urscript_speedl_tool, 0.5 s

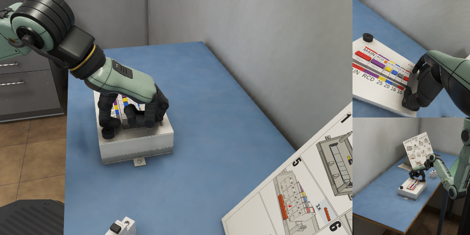R -75 386 471, 0 100 0, 98 0 17, 34, tips 21 20 133, 21 93 135, 8 52 89, -13 48 80. Base. Camera 451, 2 61 79, 100 -3 0

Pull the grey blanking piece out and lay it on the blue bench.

speedl(in_tool([0.000, 0.000, 0.001, -0.01, 0.00, 0.00]), a=5)
rq_move(179)
set_thumb([0.000, 0.000, 0.000])
set_index([0.000, 0.000, 0.000])
set_middle([0.000, 0.000, 0.000])
set_ring([0.000, 0.000, 0.000])
set_base([0.000, 0.000, 0.000])
